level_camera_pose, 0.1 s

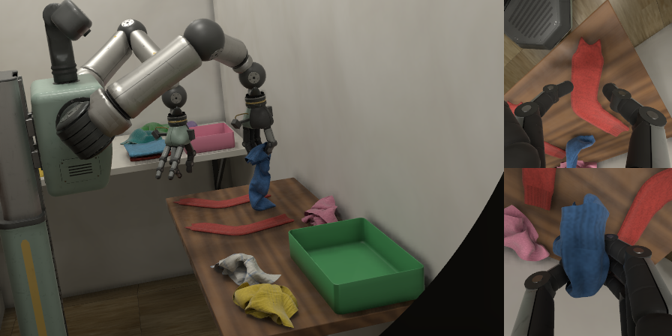R -17 517 1938, 4 100 3, -73 1 68, 3, tips 0 -8 143, 23 7 145, 0 13 146, -23 6 146. L -267 578 2065, 0 100 -1, 48 0 88, 36, tips 0 28 145, 23 -102 129, 0 -26 147, -23 -103 129. Base. Camera 686, -3 27 96, 100 9 0
R496629734504600503427501568003t500500500i500500500m500500500r500500500 L433644766500600499548500588036t500500500i500500500m500500500r500500500 B500500500

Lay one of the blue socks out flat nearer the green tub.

R492633733503600502427500568000t500503499i500499499m500496499 Lr500500501
